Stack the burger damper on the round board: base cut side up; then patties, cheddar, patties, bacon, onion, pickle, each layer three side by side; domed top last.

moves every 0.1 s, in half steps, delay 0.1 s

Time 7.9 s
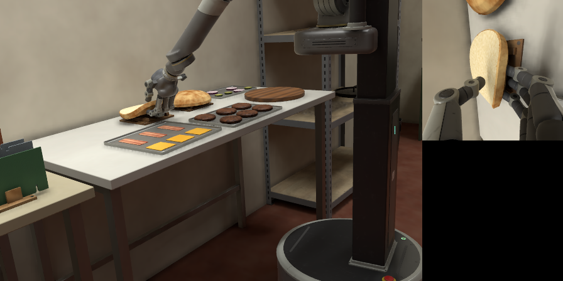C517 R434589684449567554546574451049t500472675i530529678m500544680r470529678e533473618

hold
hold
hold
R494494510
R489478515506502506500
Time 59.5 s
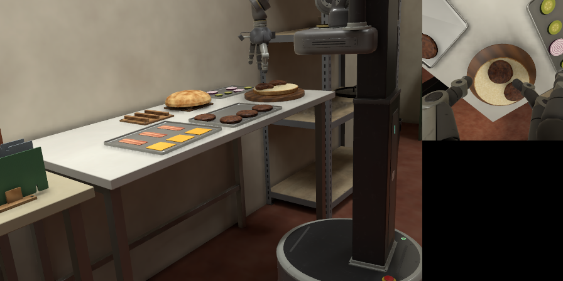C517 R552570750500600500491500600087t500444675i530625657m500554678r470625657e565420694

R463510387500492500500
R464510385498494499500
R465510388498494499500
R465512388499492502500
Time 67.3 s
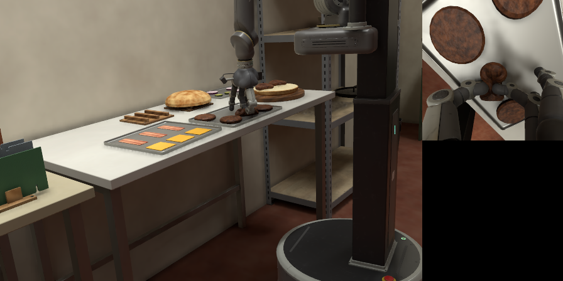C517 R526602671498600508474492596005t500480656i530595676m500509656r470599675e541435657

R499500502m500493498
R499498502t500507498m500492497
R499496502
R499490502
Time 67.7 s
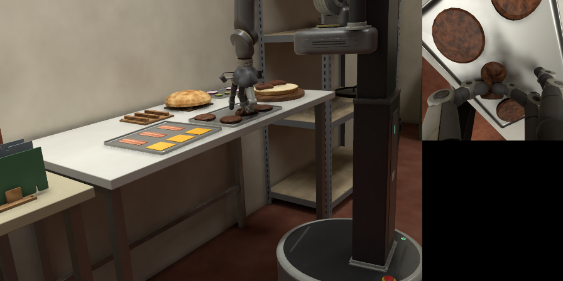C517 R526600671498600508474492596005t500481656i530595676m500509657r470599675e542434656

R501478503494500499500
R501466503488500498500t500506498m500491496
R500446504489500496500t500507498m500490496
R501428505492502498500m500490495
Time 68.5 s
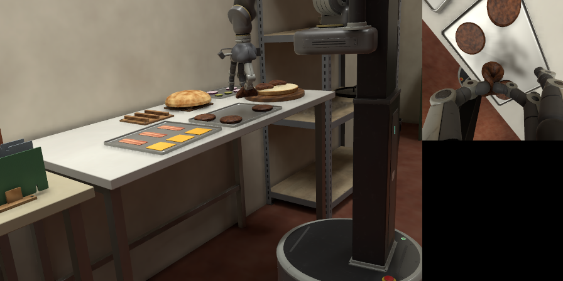C517 R527577674499600500477500597002t500483657i530595676m500509660r470599675e564418653

R516456581501518498500
R518484598501522498500m500488494e494498527
R517498604501524498500e474508529
R517500604501524498500t500507496e471510534
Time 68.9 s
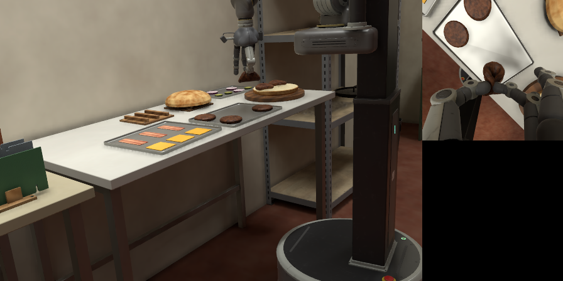C517 R531566691500600499490501600002t500484658i530595676m500509660r470599675e572413658

R521500604501524498500t500508496m500488493e472512537
R527500601502524501500e474512538
R535500596502526501500e479510541
R546500593503528499500
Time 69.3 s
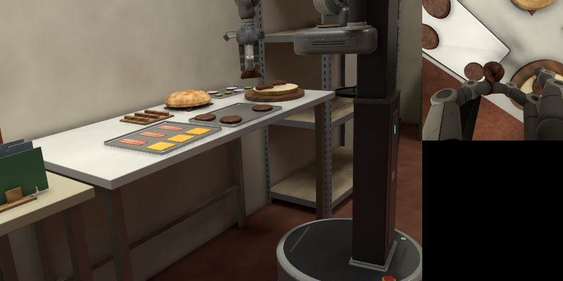C517 R536566713500600499509501600001t500484658i530595676m500509660r470599675e566415667

R554500586501528498500
R565500579500526500500
R575500571502526501500
R581500565503526499500
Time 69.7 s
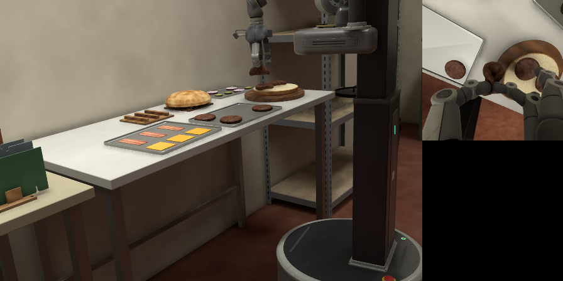C517 R548566733500600499530501595001t500484658i530595676m500509660r470599675e564417678

R584500559501526498500
R585500558501528498500
R580508553501526498500
R568518546500520500500
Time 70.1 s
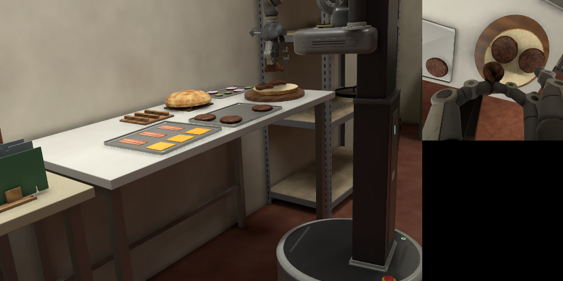C517 R566566747500600500549500587001t500484658i530595676m500509660r470599675e566418688

R544530532500514500500
R521534519501508498500
R508522507
hold
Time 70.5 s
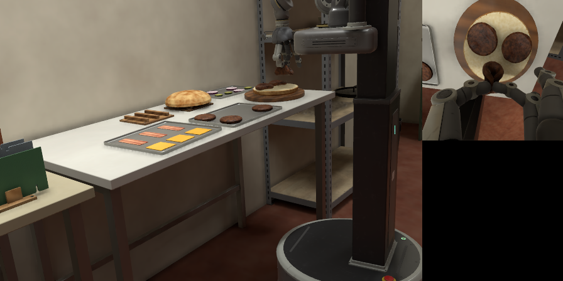C517 R577572754500600499559501581001t500485658i530595676m500509660r470599675e564422699

R501500498502500501500
hold
hold
hold
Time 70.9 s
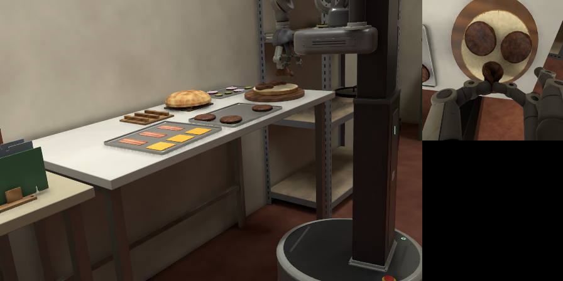C517 R577573754500600500559500581001t500485658i530595676m500509660r470599675e564422700

hold
R500516500
R500536500
R500546500
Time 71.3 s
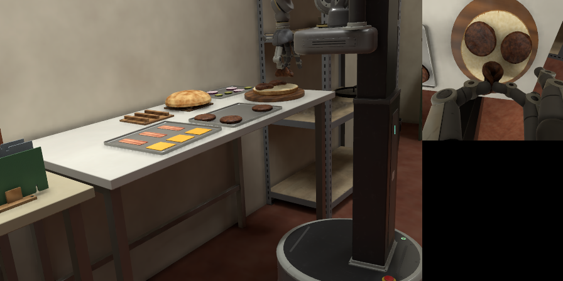C517 R577575754500600500559500581001t500485657i530595676m500509660r470599675e564423701

R500548500
R501538498
R500526500t500507497
R500514500t500500503i500508497m500498500r500506496
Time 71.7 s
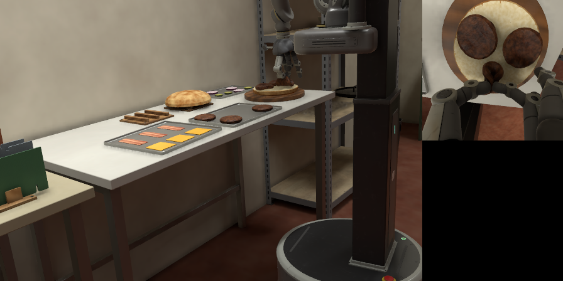C517 R577585754500600500559500581001t500485657i530595676m500509660r470599675e561429710

Rt500484510i500517491m500518509r500514492
Rt500473512i500522487m500533512r500522485
Rt500473509i500516489m500533510r500517487
Rt500478504i500513490m500526505
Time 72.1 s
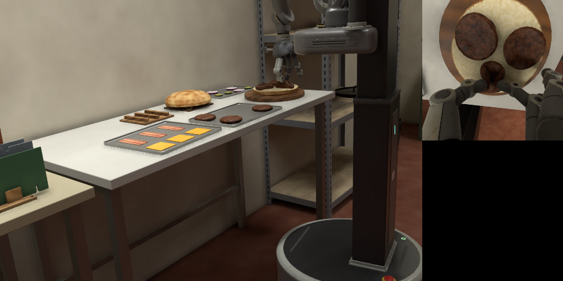C517 R577586754500600500559500581030t500472666i530611668m500525669r470614666e562430711

Rt500486501i500505496m500516502r500505496
R500500500t500493498i500508493m500502500r500505496
Rt500501496i500504496m500495499r500505496
Rt500505497m500493499
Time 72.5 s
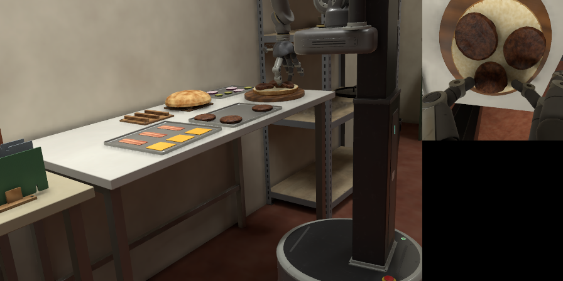C517 R577587754500600500559500581078t500449671i530623659m500550674r470622659e562430711

Rt500505501
Rt500503503
hold
Rt500502502
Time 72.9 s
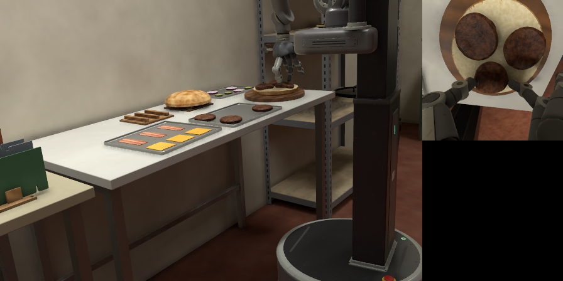C517 R577586754500600500559500581068t500453670i530625657m500544673r470624657e562430711

hold
R500498500
R502486501e493496484
R502472501e496488470
R500454500501502498500t500501500e506476457
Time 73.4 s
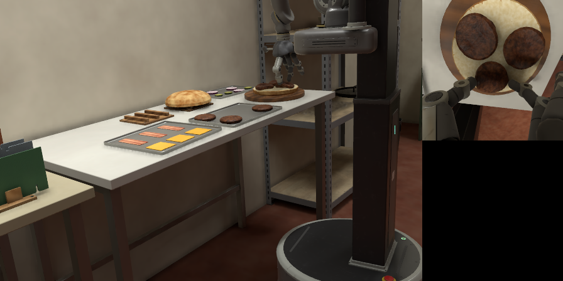C517 R577585754500600500559500581066t500454672i530625657m500544673r470624657e561429710

R500442500t500500499e513468450
R500446500500500500500e513472457
R500462500
R500480500
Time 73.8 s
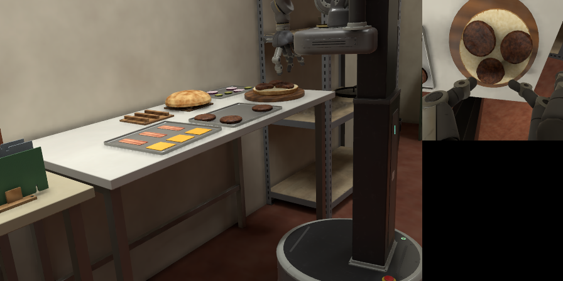C517 R577574754500600501560499580066t500455671i530625657m500544673r470624657e564423700

hold
hold
hold
Rt500497501m500502501
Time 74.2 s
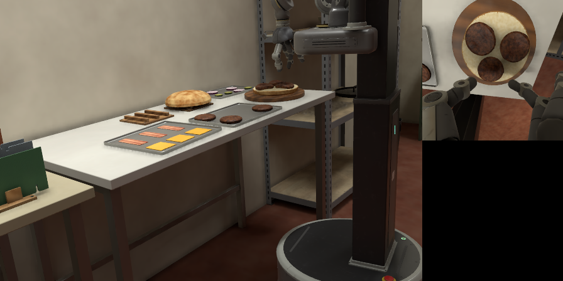C517 R578571754500600500560500580066t500455671i530625657m500544673r470624657e564422698

Rt500486506m500513505
Rt500469508m500524507
Rt500463505m500534504
Rt500469500m500529500
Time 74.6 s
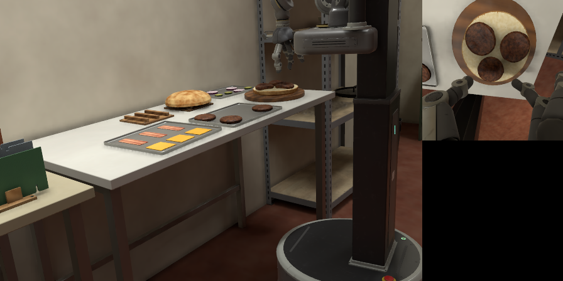C517 R577571754500600500560500580093t500440677i530625657m500557679r470624657e564422698

Rt500483498m500522498
Rt500491498
Rt500493498m500505499
Rt500496499
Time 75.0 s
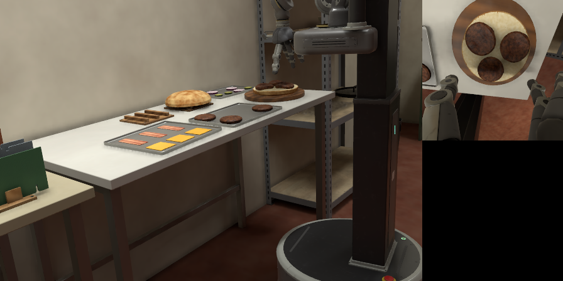C517 R577571754500600500560500580152t500411677i530625657m500590679r470624657e564422698

R497496498t500507499m500492500
R495488493500498500500t500513500m500488500
R488486481500496500500t500510499m500490499
R476492465500494500500t500508499m500490499
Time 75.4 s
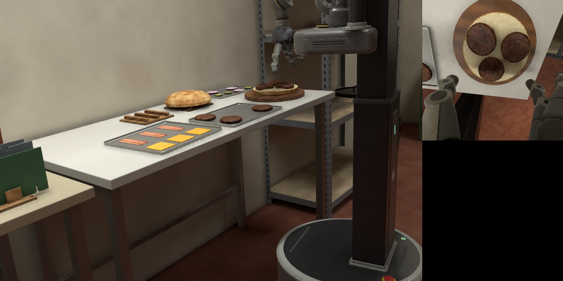C517 R577570753500600500559500581144t500415677i530625657m500582679r470624657e565421696

R463500451500492500500t500507499m500489499
R455504437498490499500t500507499m500488500
R450504430498488499500t500507499m500488500
R448506429499488502500t500507499m500487500
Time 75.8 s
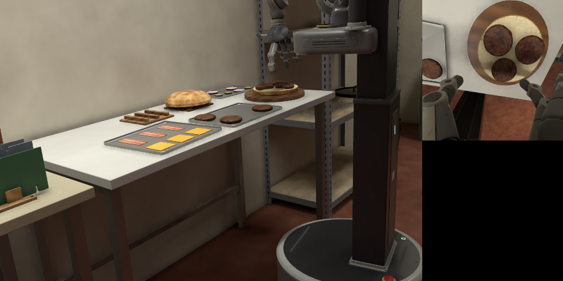C517 R569570743500600500554500584120t500425676i530625657m500569678r470624657e565418688

R449506427499488502500t500508500m500488500
R448504426499488502500t500508500m500488500
R448504426499488502500t500509500m500488500
R447506428497490501500t500509500m500488500
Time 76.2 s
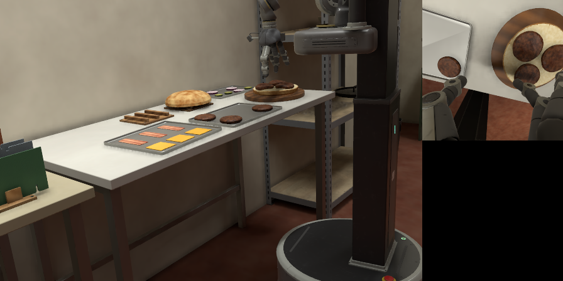C517 R558571727500600500546500589097t500433676i530625657m500553678r470624657e566416678

R447504428497490501500t500510500m500488500
R447504428499488502500t500510500m500488500
R449504427499488502500t500510500m500488500
R448504429498488499500t500510500m500488500e491506451
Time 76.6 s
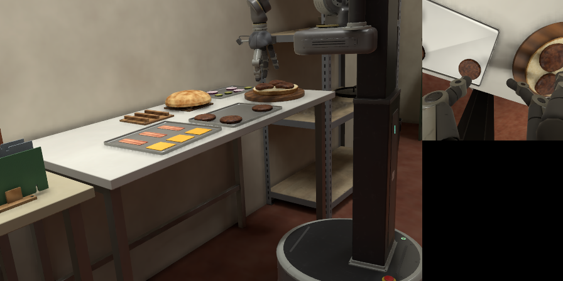C517 R546572711500600500538501592072t500443676i530625657m500539678r470624657e565416668

R447504428498488499500t500512500m500489500e489508450
R448506426499488502500t500512500m500495500e494508458
R449506427499488502500t500512500m500496500e495508460
R448504429497488501500t500512500e495510460
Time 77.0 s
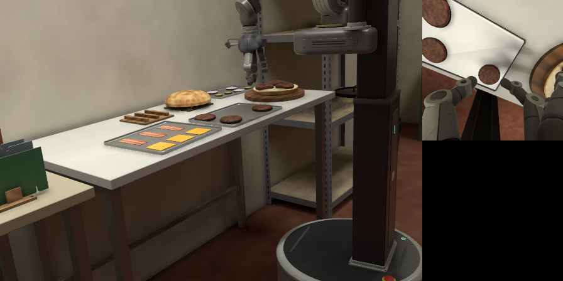C517 R534573695500600499530501595047t500456676i530625657m500526678r470624657e563418657

R447504428497488501500t500512500m500499500e493512459
R447504428499488502500t500502499m500496499e493512459
R447504428499488502500t500508497i500495504m500486495r500497503e493514459
R449504427497488501500t500505500i500500501m500501500r500500499e492516461
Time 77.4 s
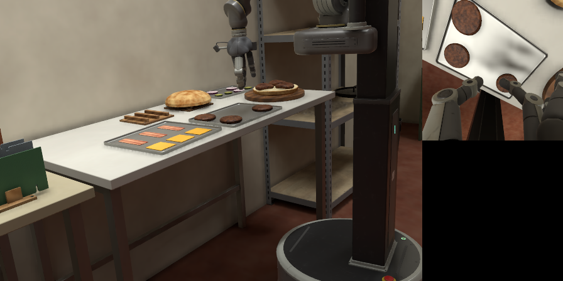C517 R522574679500600499521501598033t500468676i530625657m500524678r470624657e562420647

R448504429497488501500t500503501r500501499
R447504428499488502500t500502501r500502498
R448506426499488502500t500503499i500499501m500494498r500499501
R448506426499488502500t500509497i500493506m500483494r500493506
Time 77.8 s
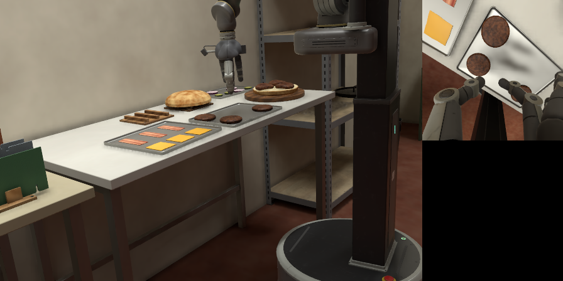C517 R511575662500600498512502599029t500472676i530624657m500524678r470625657e560425638

R448504429497488501500t500502500i500501500m500498500r500500501
R448504429497488501500t500499501m500508503r500502498
R447504428499488502500
R447504428499488502500t500498501
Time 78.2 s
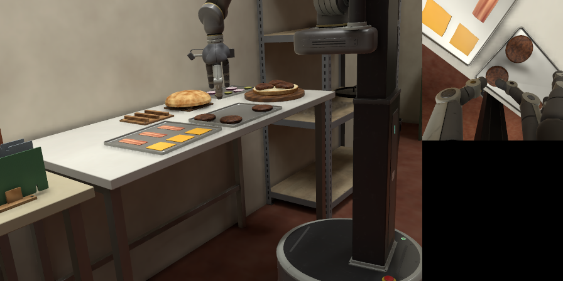C517 R499577646500600497502503600019t500476675i530623658m500518676r470623659e558430630

R449506427497488501500
R448506429497488501500
R452512435499490502500m500501500
R460522445500492500500
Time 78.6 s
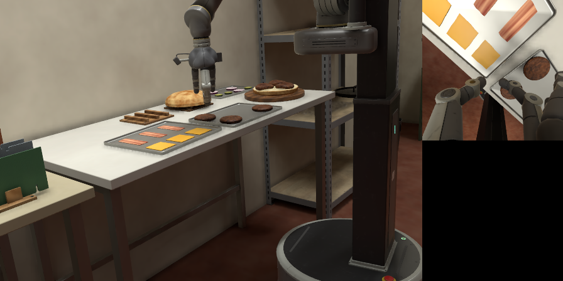C517 R487578630501600497493503600026t500474676i530624657m500524678r470624657e554437623

R473528459500494500500e482538476
R483526477499496502500e487528483
R492518491
R497506498
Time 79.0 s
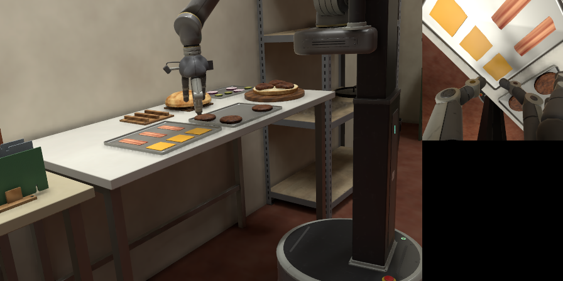C517 R481583620501600497488503599027t500474676i530624657m500524678r470624657e550445617

hold
hold
R500520500
R496542500498498499500
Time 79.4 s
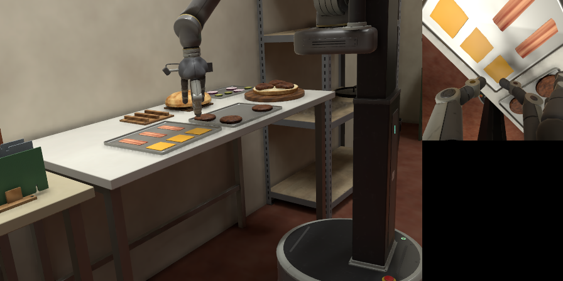C517 R480584620500600497488503599027t500474676i530624657m500525678r470624657e550446617

R495558501
R495562501499500502500
R500550500
R501530503
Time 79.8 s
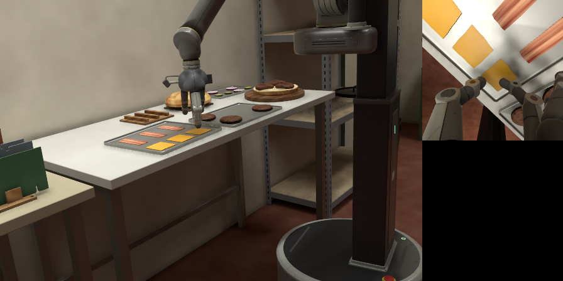C517 R479596620501600496487504599027t500474676i530624657m500525678r470624657e544453617

R500514500
hold
Rt500504500m500497501
hold
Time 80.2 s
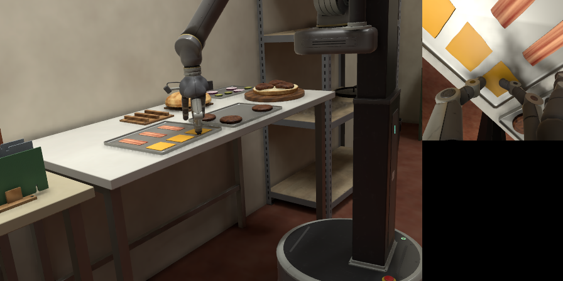C517 R479600620500600496487504599027t500474676i530624657m500524677r470624657e543455617

Rt500504500
Rt500504500m500501500
Rt500504500
Rt500504500
R501504498t500504500m500501501
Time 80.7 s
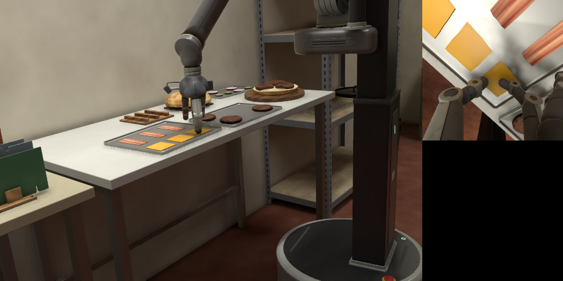C517 R479600620500600497487503599020t500480676i530624657m500524677r470624657e543455617

Rt500504500m500502501
Rt500504500
Rt500505500
Rt500505500
Rt500505500
Rt500506500
Rt500506500
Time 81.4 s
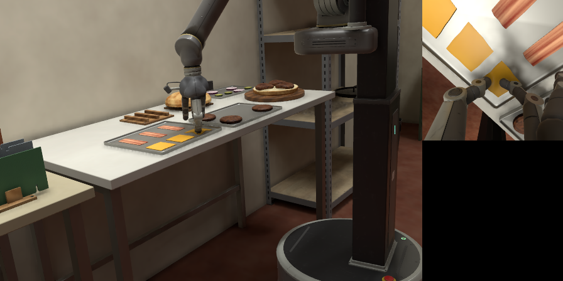C517 R479600620500600496487504599016t500486676i530624657m500525677r470624657e543455617

Rt500506500
Rt500502499m500499500
Rt500504498i500498502m500494499r500498502
Rt500507496i500493506m500489497r500494505
Rt500508497m500488497r500493506
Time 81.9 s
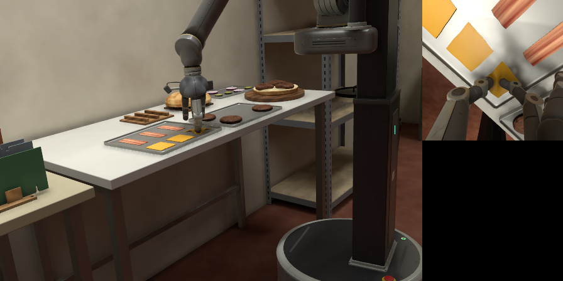C517 R479600620500600496487504599009t500491676i530623658m500523677r470623658e543455617

Ri500492506r500492506
Rt500505498i500492506m500493498r500492506
Rt500505498i500492506r500492506
R499504502i500492505r500492505
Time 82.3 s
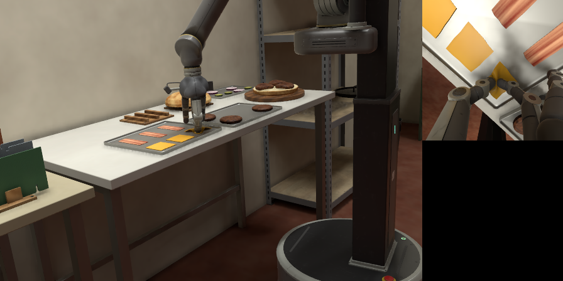C517 R479600620500600496487504599001t500494674i530613666m500519676r470614666e542455617

Ri500492505r500492505
Ri500492505r500492505
Ri500492505r500492505
Ri500493503r500491504
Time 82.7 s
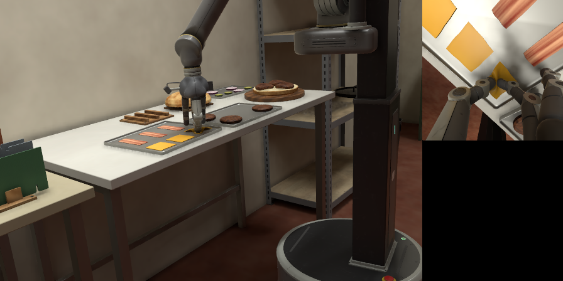C517 R479600620500600496487504599001t500494674i530604672m500519676r470604672e542455617

Ri500496502r500494503
Ri500497501r500495502
Ri500496501
Ri500497501
Ri500498501
R500500500
R500496500
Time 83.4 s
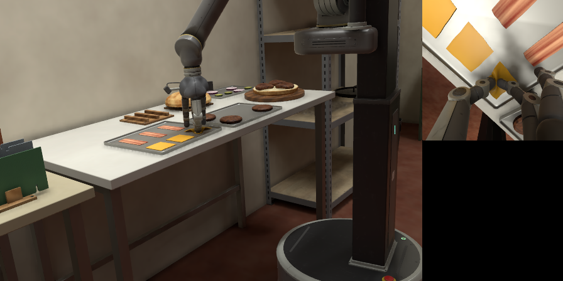C517 R479600620500600496487504599001t500494674i530595676m500519676r470595676e542455617

R499492502
R500480504502500501500
R500462507504500500500
R502444513507500500500
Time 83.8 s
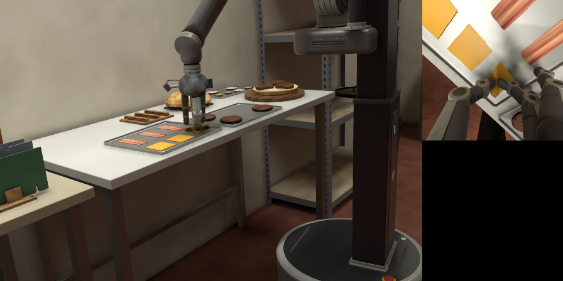C517 R479597621500600497487503599001t500494675i530594677m500519676r470595676e543454617

R500428521
R503414523
R508404526500498500500
R519406536
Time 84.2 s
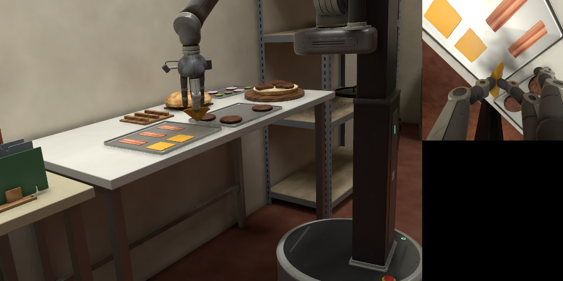C517 R479580625500600499487501599001t500494675i530594677m500519676r470595676e550444618

R530418552501498498500t500505498
R542444572501496498500e535448539
R549474588501494498500e525460542
R552494594501494498500e514466545
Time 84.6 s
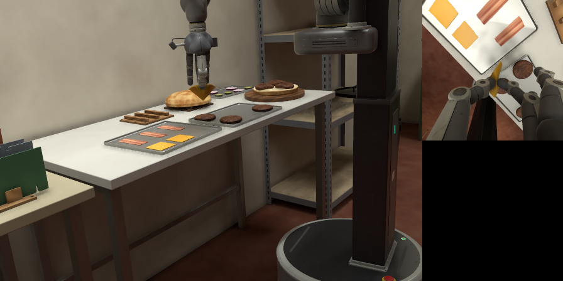C517 R487564638499600499484500599001t500494675i530594677m500519676r470595676e560431626

R552500594501496498500m500492498e510470547
R554502595501496498500e509472549
R554502595500496500500t500506498e509476549
R554500595500496500500
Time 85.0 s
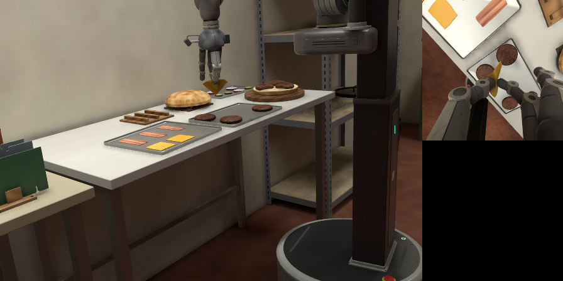C517 R499564659499600499481500598001t500494675i530594677m500519677r470595676e563423637

R553500593501494498500
R552500594501494498500m500491497
R552500594501496498500
R554500595501496498500t500506497
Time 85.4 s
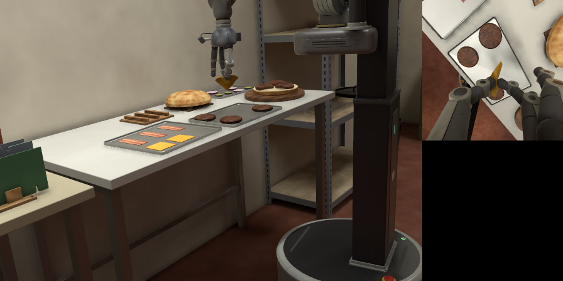C517 R511564680499600499477501597001t500495675i530594677m500519677r470595676e565418649

R555500594500496500500
R555502594500496500500
R554500595503494499500
R552500594503494499500
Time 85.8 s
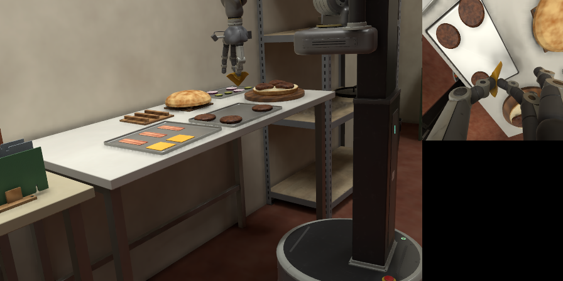C517 R523565701499600499473501596001t500495675i530594677m500519677r470595676e566416661

R552500594501496498500
R552502594501496498500e493504544
R552502594500496500500e493506544
R553500593500496500500e494506550
